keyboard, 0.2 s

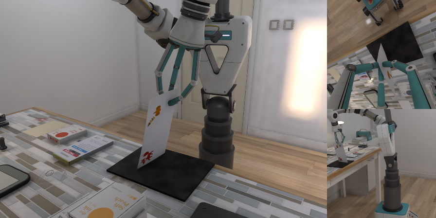R 10 179 602, -26 95 17, -6 16 -99, 0, tips 0 -4 201, 5 5 201, -5 2 201. Base. Camera 1168, -1 32 95, 100 2 0

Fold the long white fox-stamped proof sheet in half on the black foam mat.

> d1 s1 z15
